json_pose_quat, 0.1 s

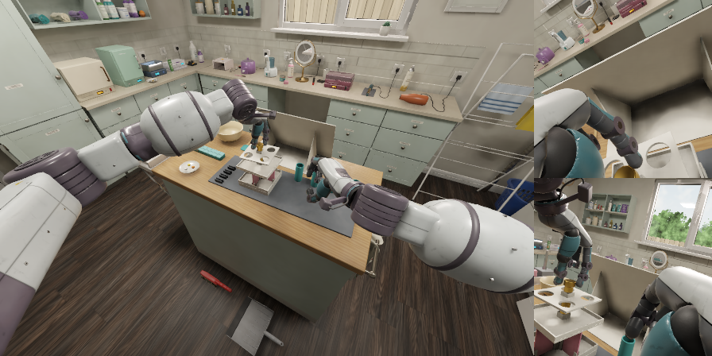R 575 -131 212, 43 36 -83, 90 -8 44, 20, tips 24 30 133, 25 86 135, 9 55 93. L 802 34 215, 2 -2 -100, -98 20 -3, 1, tips 2 -44 153, 41 -75 155, 9 -55 87. Base. Head 0 43. Camera 132 0 648, 73 0 -68, 0 -100 0
{"right": {"position": [0.575, -0.131, 0.212], "rotation": [0.028, 0.674, 0.678, 0.294], "gripper": 0.020, "thumb": [0.024, 0.030, 0.133], "index": [0.025, 0.086, 0.135], "middle": [0.009, 0.055, 0.093]}, "left": {"position": [0.802, 0.034, 0.215], "rotation": [0.005, -0.631, 0.775, -0.014], "gripper": 0.001, "thumb": [0.002, -0.044, 0.153], "index": [0.041, -0.075, 0.155], "middle": [0.009, -0.055, 0.087]}, "base": [0.000, 0.000, 0.000], "head": [0.003, 0.750]}

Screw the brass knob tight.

{"right": {"thumb": [0.024, 0.029, 0.133]}, "left": {"gripper": 0.012, "thumb": [0.010, -0.035, 0.153], "index": [0.033, -0.083, 0.155]}}
